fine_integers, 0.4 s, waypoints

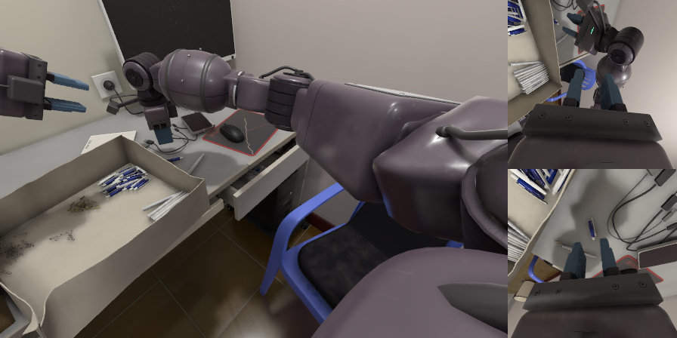R 861 -239 90, 0 0 -100, 92 -39 0, 26. L 820 -91 265, 11 -84 -53, 9 -52 85, 30. Camera 298 -57 443, 55 -51 -67, -68 -73 0
86083,-23901,9006,-26159,-17368,48,2632,81960,-9071,26521,21192,1618,667,3012

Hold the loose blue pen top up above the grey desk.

86905,-22090,2539,-26181,-17374,16,2632,82019,-9096,26604,21191,1612,668,3012
